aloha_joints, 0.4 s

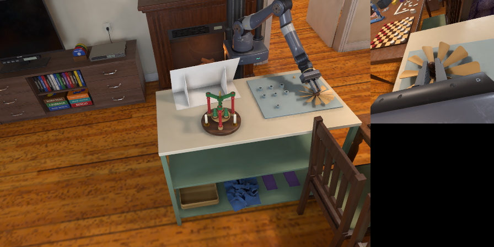R joints -31 61 80 -136 27 -30, 673 289 68, 86 15 -49, 18 -98 0, 15. Torso joints 500. Base. Camera 1956 -533 1112, -75 1 -67, 11 99 -11
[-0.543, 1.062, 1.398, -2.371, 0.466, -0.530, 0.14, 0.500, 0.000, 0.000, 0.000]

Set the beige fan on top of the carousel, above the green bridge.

[-0.543, 1.035, 1.404, -2.342, 0.451, -0.562, 0.00, 0.500, 0.000, 0.000, 0.000]
